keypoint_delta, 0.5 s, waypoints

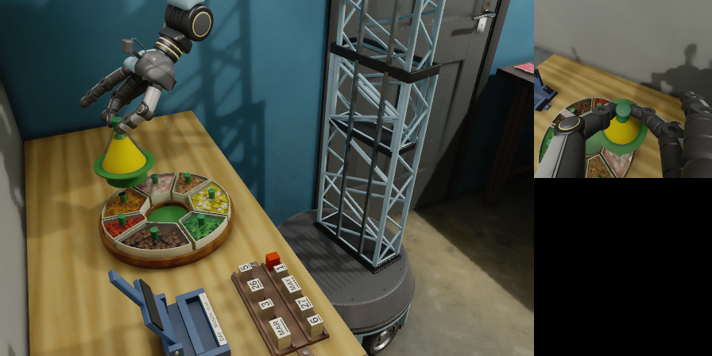R -322 459 901, -54 65 -54, -71 0 70, 14, tips 0 -20 175, 30 99 175, 0 18 177, -30 96 176. Camera 1525, 0 56 83, 100 0 0

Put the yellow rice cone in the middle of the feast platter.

R591542457491498507512499487t500519491i500495501m500470485r500498501
